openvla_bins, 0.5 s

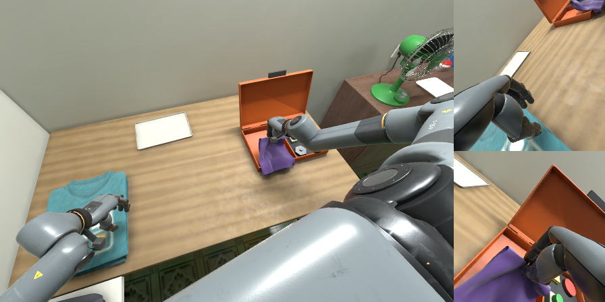R 190 -63 865, -4 49 87, -29 -84 46, 0, tips 15 35 124, 24 50 125, 6 51 125, -13 47 121. L -334 206 622, -1 60 80, -14 79 -60, 40, tips 17 -19 124, 26 -75 125, 6 -75 124, -15 -75 121. Base. Camera 755, 0 -58 -81

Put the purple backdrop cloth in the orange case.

118 119 172 140 126 130 0 128 128 128 128 128 128 128 128 128 128 128 128 128 128 128 128 128 128 108 128 128 128 128 128 128 128 128 128 128 128 128 128 128 128
